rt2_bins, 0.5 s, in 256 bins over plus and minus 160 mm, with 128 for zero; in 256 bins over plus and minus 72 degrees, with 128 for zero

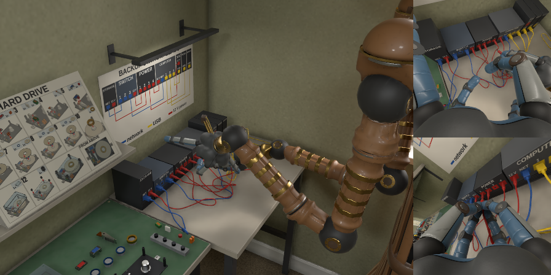R 707 -5 114, 90 35 -28, -25 -13 -96, 0, tips 0 -8 179, 10 0 179, 0 12 180, -10 0 180. L 664 139 222, 66 -38 -65, 12 -80 59, 24, tips 0 22 163, 146 0 157, 0 -22 163, -146 0 157. Base. Camera -12 1209 1011, 45 -74 -49, -85 -52 0

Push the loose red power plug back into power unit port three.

0 162 130 98 72 110 119 255 128 128 128 128 128 128 128 128 128 128 128 128 128 133 129 134 127 130 223 128 128 128 128 128 128 128 128 128 128 128 128 128 128 128
